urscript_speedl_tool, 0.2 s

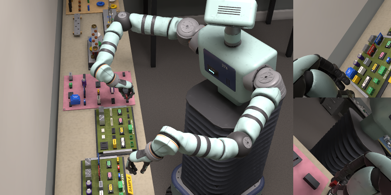R -89 1300 1448, 6 100 2, 99 -6 13, 0, tips 13 32 104, 21 44 106, 6 46 105. L -26 1135 893, 0 100 0, 99 0 -14, 10, tips 13 -28 105, 18 -51 105, 4 -51 106. Base. Camera 2160, 0 67 74, 100 0 0

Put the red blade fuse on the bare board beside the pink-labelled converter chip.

speedl(in_tool([-0.209, -0.004, 0.006, -0.05, -0.03, 0.00]), a=5) # right
rq_move(255) # right
set_thumb([0.000, 0.000, 0.000]) # right
set_index([0.000, 0.000, 0.000]) # right
set_middle([0.000, 0.000, 0.000]) # right
speedl(in_tool([-0.001, 0.001, 0.000, 0.00, 0.00, 0.00]), a=5) # left
rq_move(223) # left
set_thumb([0.000, 0.000, 0.000]) # left
set_index([0.000, 0.000, 0.000]) # left
set_middle([0.000, 0.000, 0.000]) # left
set_base([0.000, 0.000, 0.00])
